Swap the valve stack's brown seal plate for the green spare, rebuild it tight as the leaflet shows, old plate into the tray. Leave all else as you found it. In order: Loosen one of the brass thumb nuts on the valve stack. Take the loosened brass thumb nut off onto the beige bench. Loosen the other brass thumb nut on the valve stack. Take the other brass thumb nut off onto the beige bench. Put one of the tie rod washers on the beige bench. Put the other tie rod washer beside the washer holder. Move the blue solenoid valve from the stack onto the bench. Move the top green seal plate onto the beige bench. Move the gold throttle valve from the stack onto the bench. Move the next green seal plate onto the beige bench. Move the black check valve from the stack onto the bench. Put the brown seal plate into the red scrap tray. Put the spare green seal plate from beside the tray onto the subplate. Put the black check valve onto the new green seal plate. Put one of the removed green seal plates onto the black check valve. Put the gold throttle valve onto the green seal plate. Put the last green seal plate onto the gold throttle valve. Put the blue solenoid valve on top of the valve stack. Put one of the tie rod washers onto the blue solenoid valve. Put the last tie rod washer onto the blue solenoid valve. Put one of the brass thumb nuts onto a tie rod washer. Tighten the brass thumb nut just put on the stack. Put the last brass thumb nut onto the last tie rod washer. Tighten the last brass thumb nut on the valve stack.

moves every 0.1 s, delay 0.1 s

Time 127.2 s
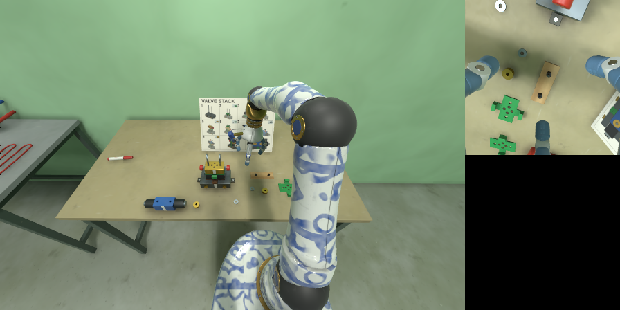C548 R516632372494599487518513597095t500444647i548528647m452528647e538542305 E500548

R449481503500493499500
R447483503500493499500
R447487503500493499500
R450493502500493499500
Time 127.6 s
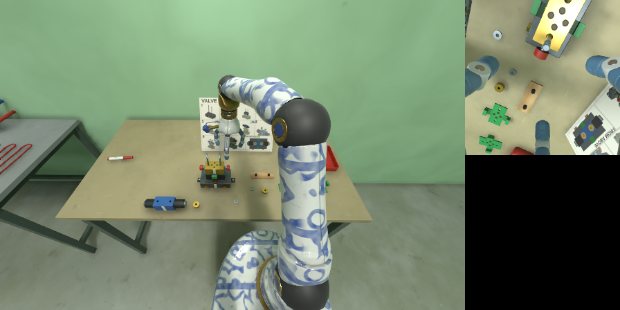C548 R494624373498599488508513599096t500444647i548528647m452528647e530545308 E500548

R463508502500495499500
R480523501501497500500
R493532501
R498535500
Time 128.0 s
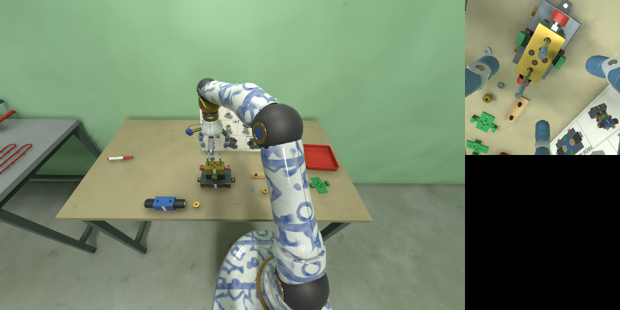C548 R481629374500599488501512599096t500444647i548528647m452528647e522550313 E500548

R500536500
R501535500
R501528500
R500521500500500500500
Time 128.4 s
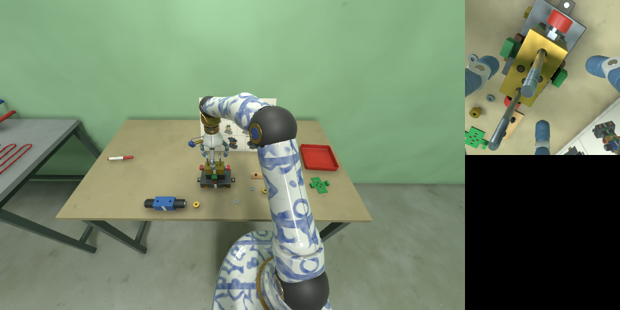C548 R481645374500599488501512599096t500444647i548528647m452528647e521553317 E500548

R500516500
R500513500
R501507500
R500502500
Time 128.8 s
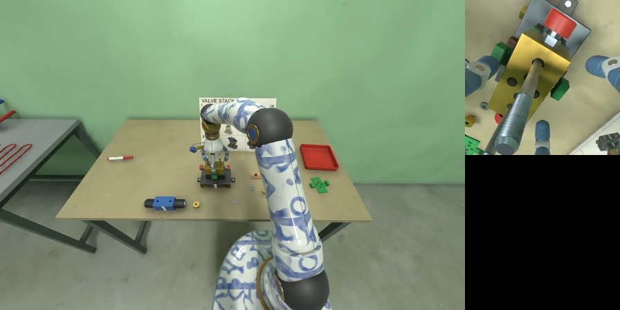C548 R481651374500599487501513599096t500444647i548528647m452528647e520556319 E500548

R500500500
Rt500503500i498499500m502499500
Rt500509500i493496500m507496500
Rt500512500i490494500m510494500
Rt500511500i490494500m510494500
